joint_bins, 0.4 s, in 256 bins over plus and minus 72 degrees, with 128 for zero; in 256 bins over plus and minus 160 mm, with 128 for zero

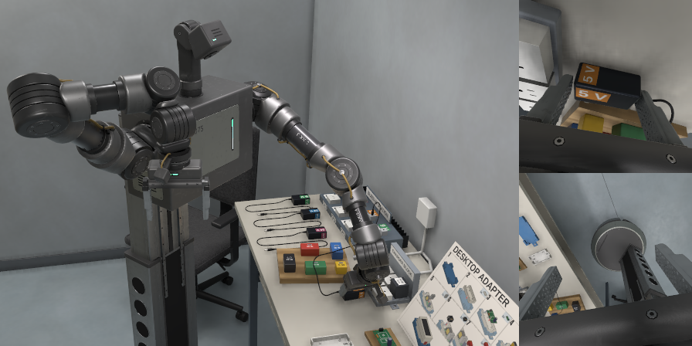R joints 159 53 -122 136 -81 45 -145, 331 -350 534, 0 0 -100, -77 -64 0, 110. L joints 70 0 -139 41 -75 27 99, 470 269 29, -44 32 -84, -59 -81 0, 74. Torso joints 887. Base. Camera 1151 -1155 1179, -54 72 -43, 80 60 1

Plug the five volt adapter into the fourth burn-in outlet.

128 128 128 128 128 128 128 255 127 127 127 125 129 129 127 171 128 128 128 128
